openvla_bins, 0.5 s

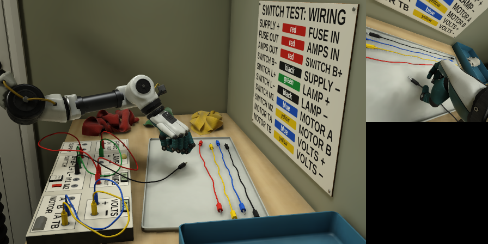R -18 97 1139, 3 93 37, 91 13 -40, 10, tips 18 29 107, 18 65 108, 6 44 74, -10 41 66, -21 39 60. Base. Camera 503, 0 -95 -31

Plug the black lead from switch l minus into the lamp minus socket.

130 134 131 130 129 130 27 128 128 128 128 128 128 128 128 128 128 128 128 128 128 128 128 128 128
